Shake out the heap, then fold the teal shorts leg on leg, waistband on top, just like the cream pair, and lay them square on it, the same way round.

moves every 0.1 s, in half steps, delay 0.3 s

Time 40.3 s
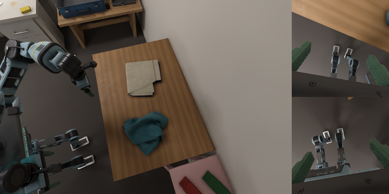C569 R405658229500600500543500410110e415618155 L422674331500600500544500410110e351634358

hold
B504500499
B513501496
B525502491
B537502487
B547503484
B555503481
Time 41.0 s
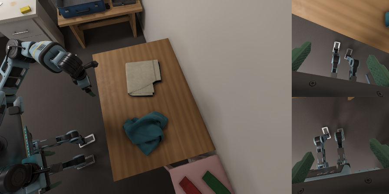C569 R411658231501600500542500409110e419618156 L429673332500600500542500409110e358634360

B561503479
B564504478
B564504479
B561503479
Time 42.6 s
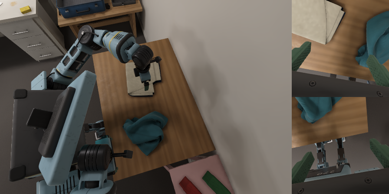C569 R464658244501600500528500404110e462618168 L497674341500600500528500404110e432634379

hold
hold
R496502501502504502500
R491502502505508507500
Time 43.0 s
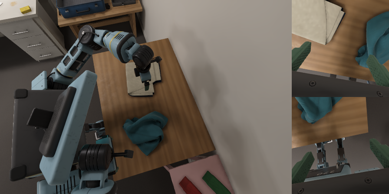C569 R465658244500600500528500404110e462618168 L498674341499600500528500404110e433634379

R487502501506512511500e490498490
R483502503509516516500e485498485
R478502506510522519500e483500482
R476500507514526523500e482500480
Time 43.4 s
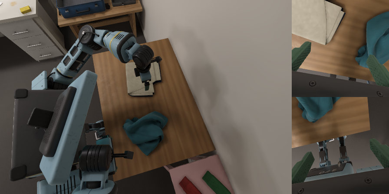C569 R463659244494600503521504402110e461618167 L498674341499600500528500404110e433634379

R473496511517532528500e479502475
R472492515518536532500e475502472
R474488517519540537500e474506470
R475480521522546541500e472510468
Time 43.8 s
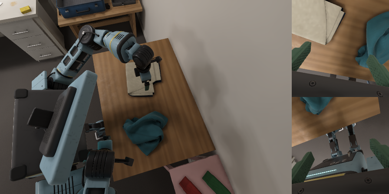C569 R458659246480597515501516401110e457619163 L498674341500600499528500404110e433634379

R481470525523550546500e470510465
R488460526526554550500e471514463
R498450528527556555500e469518463
R511442525528558561500e469522463
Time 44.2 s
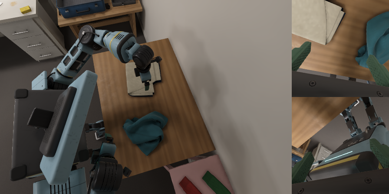C569 R452653251459580544456525414110e451620156 L498674341500600499528500404110e433634379

R526434522529560567500e469526461
R542428515532560572500e469530461
R556428504533560576500e471536461
R573430493532558582500e473536464
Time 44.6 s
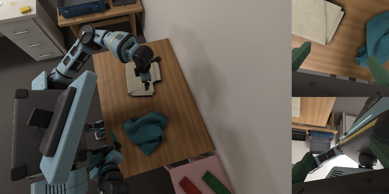C569 R456640257456545578415508448110e445624148 L498674341499600499528500404110e433634379

R588436481533554587500e476538466
R599446467534550591500e478540469
R607462455536546593500e482546470
R611482448535542595500e485548472
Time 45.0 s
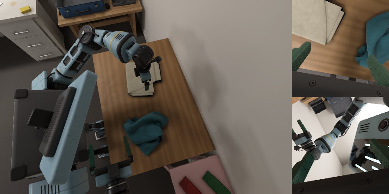C569 R470626255476507597409465480110e439632140 L498674341500600499528500404110e433634379

R610504441535536597500e489550475
R606524440535530597500e492548478
R600544443535526597500e495546483
R588562449533522595500e497546485
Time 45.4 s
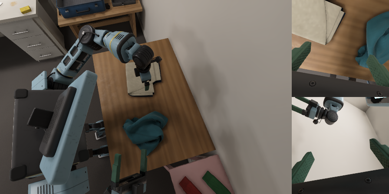C569 R494622244515477596451414487110e435642134 L498674341499600500528500404110e433634379

R574578458532518592500
R560588468530512590500
R545594479529508586500
R531594488524506581500e509540496
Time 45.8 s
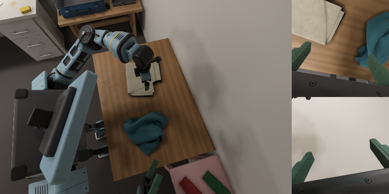C569 R515637232550479584524410464110e435652130 L498674341499600500528500404110e433634379

R517594497521504576500e511536496
R508588502520502570500e508530500
R498580508518500563500e506524499
R491572512515498556500e508520500
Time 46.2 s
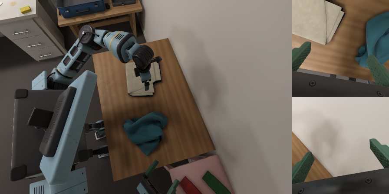C569 R521655230560497580564441450110e436660129 L498674341500600500528500404110e433634379

R487564514513498548500e508518500
R487552514510498541500
R485540511506496532500
R488530510505496526500
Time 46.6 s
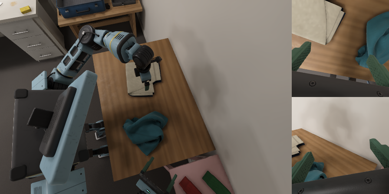C569 R519673233556514581582484446110e438665129 L498674341499600500529500404110e433634379

R491520506503498517500
R495510503500500508500
hold
hold
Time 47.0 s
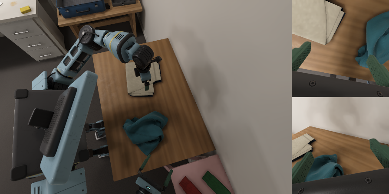C569 R517679235552521583585500447110e439667130 L498674341499600500528500404110e433634379

L492510482
L483522462500498500496
R500500500 L479530445
L477536436500496500495
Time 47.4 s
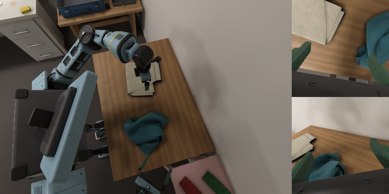C569 R517679235552521583585500447110e439667130 L497675340499600500529500404110e433634379

L472542427e513498484
L469544422500496500497e514496481
L468544420e519500475
L470544420500496500497e523502470
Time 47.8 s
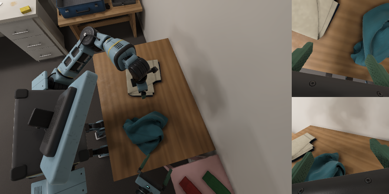C569 R517679235552521583585500447110e439667130 L492682326499600500531500405103e435635377

L470544420e523502466
R500500500 L468544420498496500497e526504463
L468544420e527504459
L469544422498496500500e528506455
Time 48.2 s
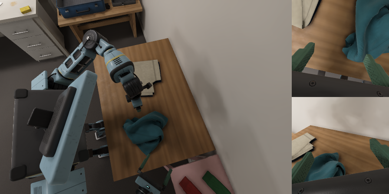C569 R517679235552521583585500447110e439667130 L485692308500600501533501406097e440635370

L470542426e527506450
L473538431500498500496e523502450
L477532442500498500500e520504455
L483524456
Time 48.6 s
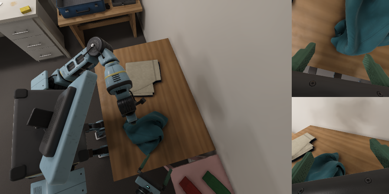C569 R517679235552521583585500447110e439667130 L478703289500600500536500407090e446636360

L489514475
hold
hold
hold
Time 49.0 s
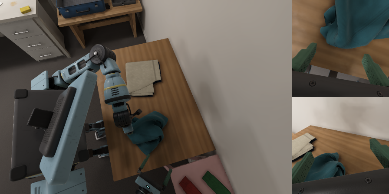C569 R517679235552521583585500447110e439667130 L474707281500600501537500407090e449636352

L502516500
L502536500500498500500
L500554500
L500562500
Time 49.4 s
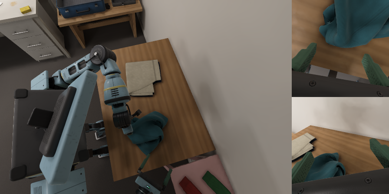C569 R517679235552521583585500447110e439667130 L474709282500600500537500407090e450637352

L500564498
L500562500e512526492
L500554500e509522494
L500544500498500500500e507518495
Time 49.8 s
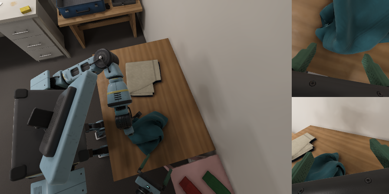C569 R517679235552521583585500447110e439667130 L475723281500600500538500407090e453644351

L500526500e504512499
hold
hold
L500498500500500500485
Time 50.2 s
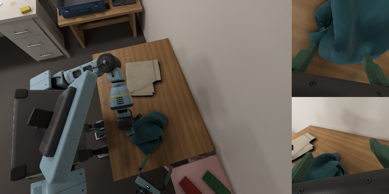C569 R517679235552521583585500447110e439667130 L475731282500600500538500407090e454648350

hold
hold
hold
L500500500500500500485
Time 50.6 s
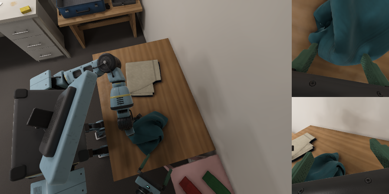C569 R517679235552521583585500447110e439667130 L475731282500600500538500407075e454648350

hold
hold
hold
L500500500500500500485
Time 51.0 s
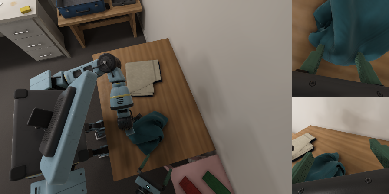C569 R517679235552521583585500447110e439667130 L475731282500600500538500407060e454648350

hold
hold
hold
L500500500500500500490
L500500500500500500490
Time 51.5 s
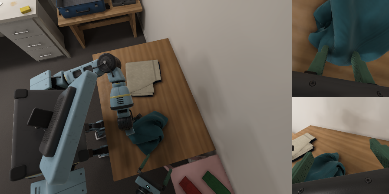C569 R517679235552521583585500447110e439667130 L475731282500600500538500407045e454648350

L500500500500500500495
hold
hold
hold
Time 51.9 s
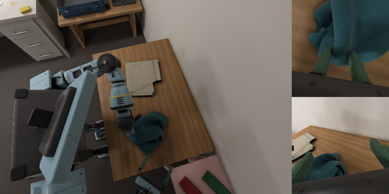C569 R517679235552521583585500447110e439667130 L475731282500600500538500407030e454648350

L500500500500500500490
L500500500500500500490
L500500500500500500495
hold
hold
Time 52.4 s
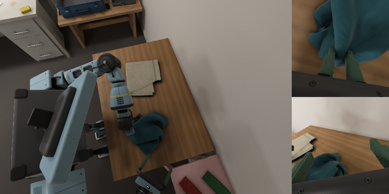C569 R517679235552521583585500447110e439667130 L475731282500600500538500407020e454648350

hold
L500500500500500500492
L500500500500500500492
hold
hold
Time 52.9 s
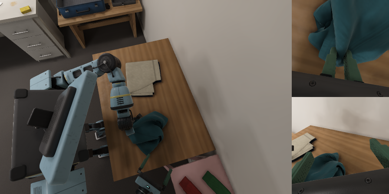C569 R517679235552521583585500447110e439667130 L475731282500600500538500407006e454648350

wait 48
L502482500
L504464501
L505448503
L507438504
L509430506
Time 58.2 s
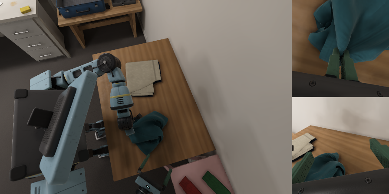C569 R517679235552521583585500447110e439667130 L475728282500600500538500407006e454646351

L511428506502500500500e485466503
L513426507502502498500e484462501
L513426505501506496500e483466503
L515426505501512496500e484468501
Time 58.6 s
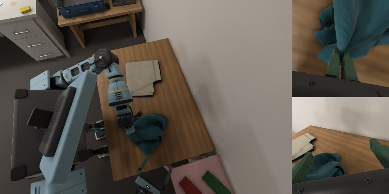C569 R517679235552521583585500447110e439667130 L477712283500600500538500407006e451640353

L517426508501514494500
L519426508502514492500
L521428508503514495500
L523426507503514495500
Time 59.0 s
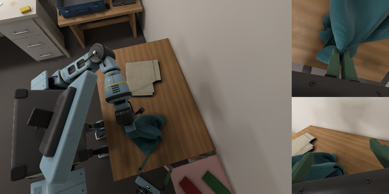C569 R517679235552521583585500447110e439667130 L480698284503600500532499405006e447633353

L523428507501514494500
L525428507502514492500e485474493
L527428510502514492500e486474489
L527428508501514494500e488478487
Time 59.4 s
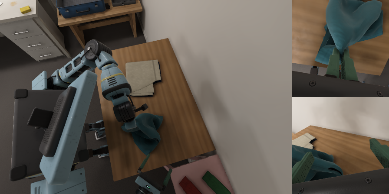C569 R517679235552521583585500447110e439667130 L485682285507600501521499402006e444628353

L529430508501514494500
L529434508502514492500
L527440510501512494500
L523448509503510495500
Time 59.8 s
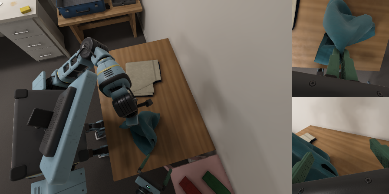C569 R517679235552521583585500447110e439667130 L491664288513599501509499400006e442623350

L517458506503508496500
L510476502
L504492501500502498500
hold
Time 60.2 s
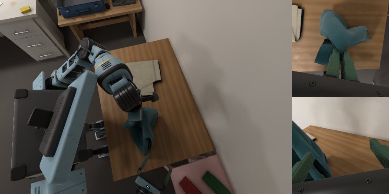C569 R517679235552521583585500447110e439667130 L496654289517599501502500400006e441621346

L500500500
hold
hold
hold
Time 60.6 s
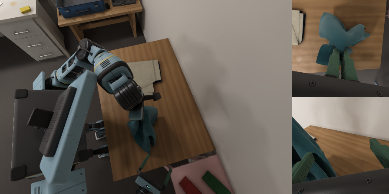C569 R517679235552521583585500447110e439667130 L497652289517598501500501400006e441621346

hold
hold
hold
hold
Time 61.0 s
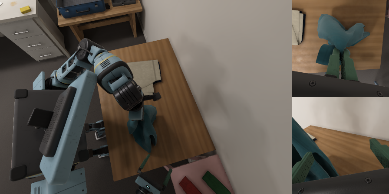C569 R517679235552521583585500447110e439667130 L497652289517598501500501400006e441621346

hold
hold
hold
hold
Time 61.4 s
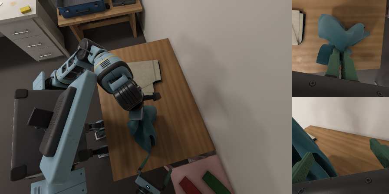C569 R517679235552521583585500447110e439667130 L497652289517598501500501400006e441621346

hold
hold
hold
hold
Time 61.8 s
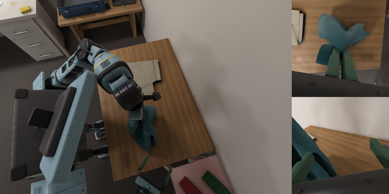C569 R517679235552521583585500447110e439667130 L497652289517598501500501400006e441621346

hold
hold
hold
hold
